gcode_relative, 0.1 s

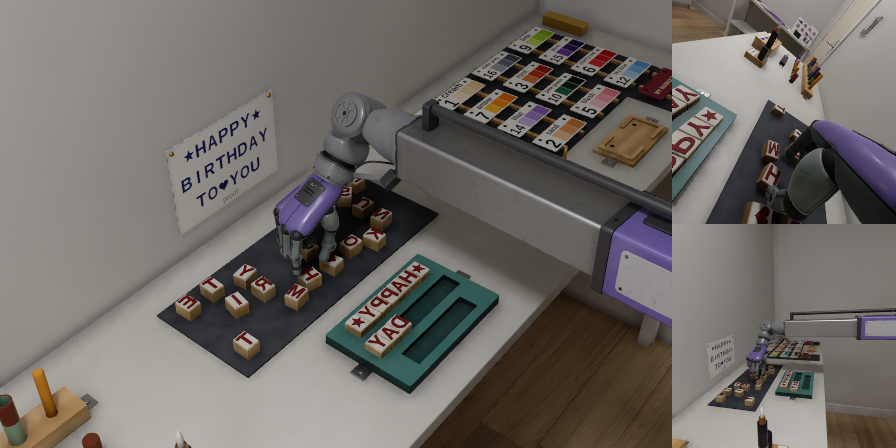R 813 156 851, 0 0 -100, 6 100 0, 18, tips 15 22 122, 15 73 123, 7 36 86, -8 31 78, -18 33 70. Base. Camera 38 776 1743, 58 -51 -64, -67 -74 -2

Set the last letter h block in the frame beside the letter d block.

G91 G1 X0.0 Y0.0 Z-6.0 A0.0 B0.0 C0.0 S18.1
